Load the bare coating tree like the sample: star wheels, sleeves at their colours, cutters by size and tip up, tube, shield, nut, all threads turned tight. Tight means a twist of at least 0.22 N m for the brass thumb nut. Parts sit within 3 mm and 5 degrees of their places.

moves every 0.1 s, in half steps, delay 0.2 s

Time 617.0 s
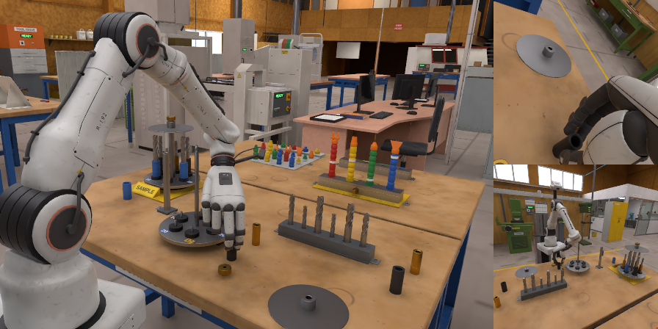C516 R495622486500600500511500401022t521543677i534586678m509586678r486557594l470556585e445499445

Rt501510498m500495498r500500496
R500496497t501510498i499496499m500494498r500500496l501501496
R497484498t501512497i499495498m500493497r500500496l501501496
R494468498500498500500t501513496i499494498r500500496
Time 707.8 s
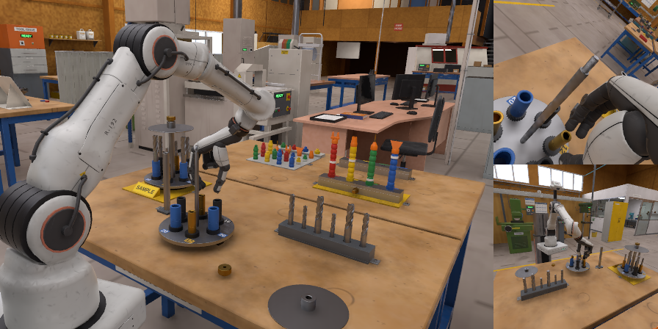C516 R478600534498600501410498544035t521539676i534594678m509594677r486558589l469556580e453503446

R609484482501546498500r500500502
R609498485500546497500
R612506485500546497500
R611506483500546497500
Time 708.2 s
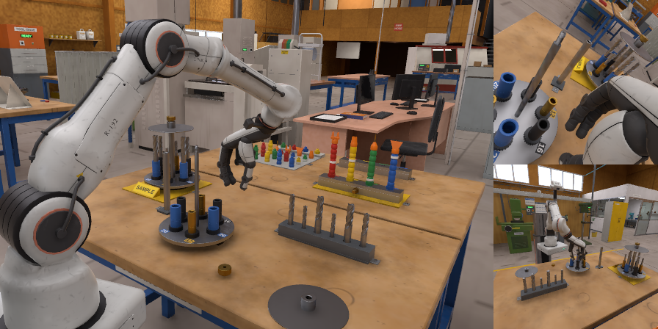C516 R497596531498600501428498569035t521539676i534595678m509595677r486557593l470555584e458502440

R610500481499546494500
R604496478499546494500
R592494481501540496500
R572494486501530496500
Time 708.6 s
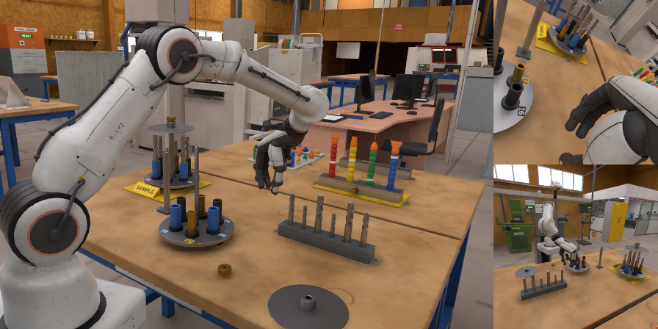C516 R522597527499600499457500590035t521539676i534595678m509595677r486557593l470555584e465504437

R547498492501520496500
R522500498501510496500
hold
hold
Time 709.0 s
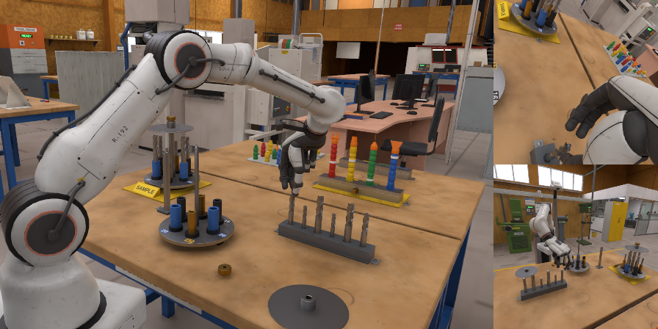C516 R539596524499600500481500598035t521539676i534595678m509595677r486557593l470555584e469506435

hold
R498498499
R498498499500500500500
R498502499t500505500i500494500m500496500
R497508498
